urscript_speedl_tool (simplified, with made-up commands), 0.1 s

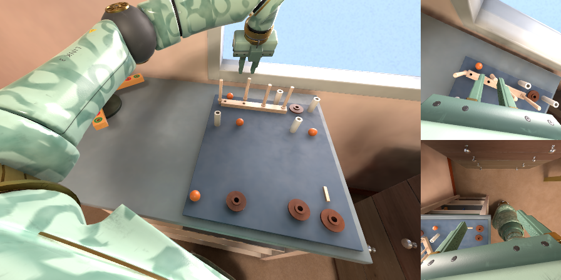R 455 176 -11, 0 100 0, 5 0 -100, 110. L 119 285 519, 1 94 33, 100 -1 0, 28. Base. Head 30 52. Camera 433, 0 79 62, 100 0 0

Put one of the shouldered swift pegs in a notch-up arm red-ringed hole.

right: speedl(in_tool([0.000, 0.000, 0.000, 0.00, 0.00, 0.00]), a=5)
right: rq_move(0)
left: speedl(in_tool([0.001, 0.014, 0.014, -0.02, 0.01, 0.11]), a=5)
left: rq_move(189)
set_base([0.000, 0.000, 0.00])
set_head([0.00, 0.00])
